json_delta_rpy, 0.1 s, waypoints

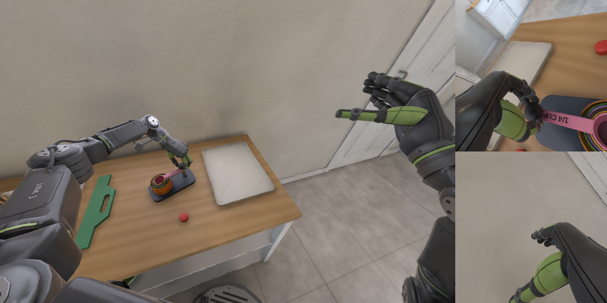R 455 -162 500, 58 81 -2, 76 -54 35, 96, tips 15 -12 123, 21 106 124, 4 106 125, -13 107 122, -28 104 102. L 521 340 96, 0 -2 -100, 2 100 -2, 23, tips 16 -27 124, 24 -64 125, 7 -66 125, -10 -43 56, -22 -42 51. Base. Camera 104 21 621, 72 17 -67, 23 -97 0

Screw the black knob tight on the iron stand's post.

{"right": {"position": {"x": 0.2, "y": -0.9, "z": -0.2}, "rotation": {"roll": 0.1, "pitch": -0.1, "yaw": 0.0}}, "left": {"position": {"x": 1.2, "y": 0.2, "z": 0.5}, "rotation": {"roll": 0.1, "pitch": 0.2, "yaw": 4.2}, "grip": 0.32, "thumb": {"thumb_x": 0.3, "thumb_y": 4.8, "thumb_z": 0.1}, "index": {"index_x": -0.1, "index_y": -5.5, "index_z": 0.1}, "middle": {"middle_x": 0.0, "middle_y": -5.3, "middle_z": 0.2}, "ring": {"ring_x": -0.1, "ring_y": -0.2, "ring_z": -0.1}, "little": {"little_x": 0.4, "little_y": 0.0, "little_z": -0.1}}, "base": {"forward": 0.3, "left": -0.7, "turn_left": 0.0}}
